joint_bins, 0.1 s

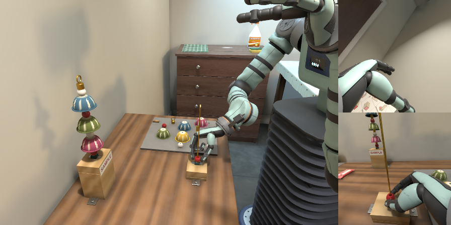R joints 43 12 -55 95 10 -84 148, 521 72 53, 41 62 -67, 84 -55 0, 7, tips 13 27 105, 13 54 105, 6 37 56. L joints 44 18 18 131 19 -81 105, 546 315 475, 94 -35 1, -33 -88 -34, 81, tips 13 10 103, 18 -89 104, 3 -90 105. Torso joints 234. Base. Camera 690 601 483, -13 -88 -45, -99 16 -1

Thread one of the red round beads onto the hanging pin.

128 128 128 128 128 128 128 25 128 128 128 128 128 128 128 128 128 128 128 128 128 128 128 128 255 128 128 128 128 128 128 128 128 128 128 128 128 128
